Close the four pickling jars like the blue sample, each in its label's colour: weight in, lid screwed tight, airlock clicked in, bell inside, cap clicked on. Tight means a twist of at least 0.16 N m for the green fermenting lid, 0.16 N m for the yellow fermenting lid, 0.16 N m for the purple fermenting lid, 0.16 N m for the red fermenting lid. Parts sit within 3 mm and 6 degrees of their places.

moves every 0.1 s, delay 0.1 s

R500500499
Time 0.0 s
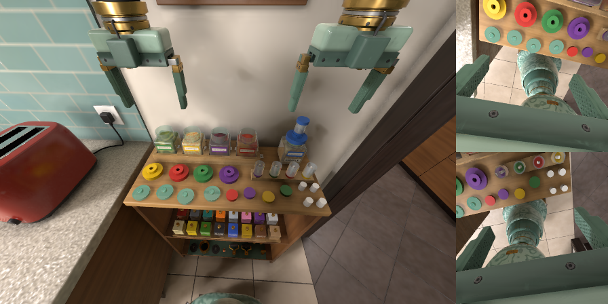C544 R548537318500600500600500493110e603498274 L462539326500600500600500493110e401500289 E503545

B501498494
L500499499 B504492481
B508484463
R504500501 B511478448
B513475439
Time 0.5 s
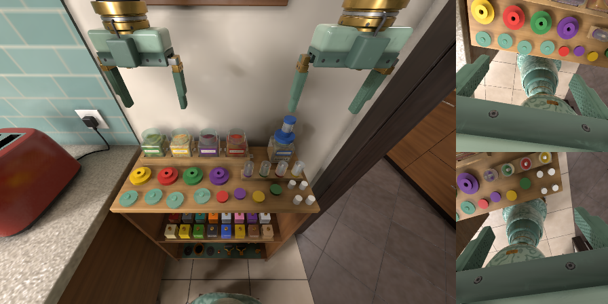C544 R548537318500600500600500493110e604498274 L462539326501600501600500493110e402500289 E503545

B513474438
B511477445
B508483458
B505490476
hold
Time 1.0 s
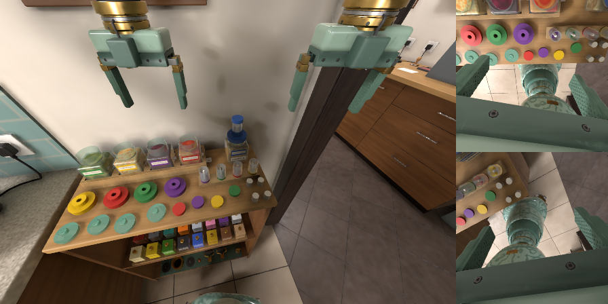C545 R548537318500600500600500494110e601498275 L462539326500600500600500493110e399499287 E503545

hold
hold
hold
hold
hold
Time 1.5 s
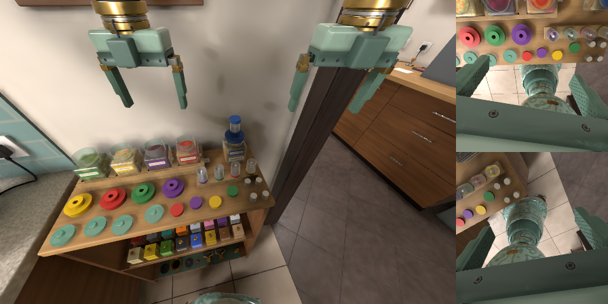C545 R548537318500600500600500494110e603498274 L462539326500600500600500493110e401499288 E503545

hold
E502500
E519502
E547506
E576510
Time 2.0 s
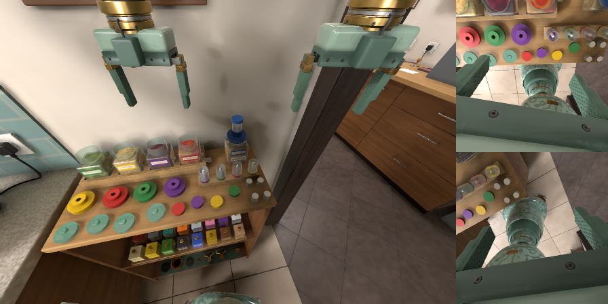C545 R551537316500600500599500490110e605498270 L465539327500600500599500489110e404499292 E505545

E588511
E578510
hold
hold
hold
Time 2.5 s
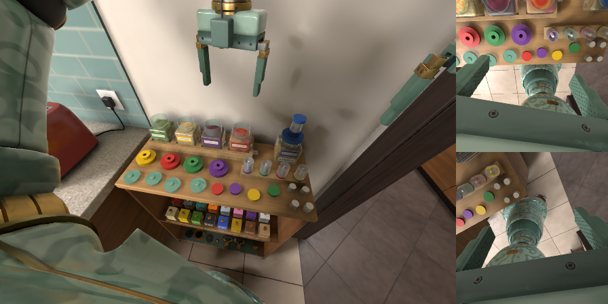C547 R579536292500600500589500455110e613497230 L503538334500600500589500454110e433498323 E526548

hold
hold
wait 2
R508499479500506500500 L491505500501497501460
R516499459500511500500 L480510501502493501460
R520499449500513500500 L471514501503490501460
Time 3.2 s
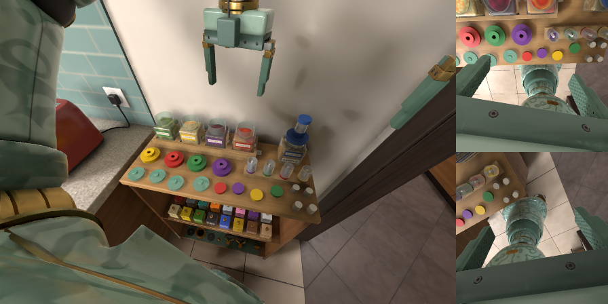C548 R582536285500600500586500448110e616498220 L502540334500600501589501455077e431499323 E527548

R520499449500514500500 L464518502504487502460
R520499451499514500500 L455522503504485505472
R520499451499514499500 L450524501503485507500
R520499450499514499500 L448525499500487509500
R520499449499514500500 L447526497497489510500
